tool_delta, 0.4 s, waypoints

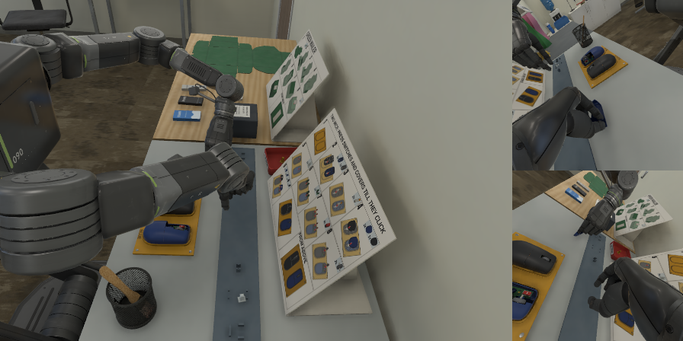R -23 590 571, 0 100 1, 19 -1 98, 11, tips 15 28 124, 15 65 125, 6 44 75, -10 40 66, -21 39 60. L -96 657 808, -16 99 1, 7 0 100, 0, tips 14 -39 125, 17 -55 126, 7 -43 69, -10 -41 62, -21 -40 56. Base. Camera 1493, 5 65 76, 100 -7 0

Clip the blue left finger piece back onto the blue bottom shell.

R500500500500500500501t499500500i499500500m499500500r500500500l501500499 L500489498501478480500t502492498i501506498m500500500r500500500l500500500 B500500500
